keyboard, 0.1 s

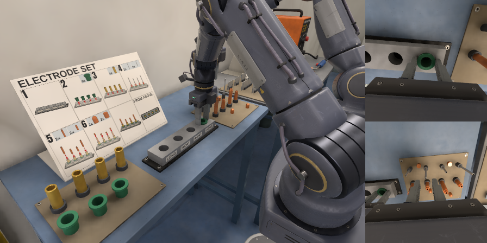R 128 307 905, 0 100 0, 63 0 77, 26. L 73 403 713, 0 100 0, 64 0 77, 41. Base. Camera 448, 0 50 86, 100 0 0

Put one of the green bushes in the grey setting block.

L> z15
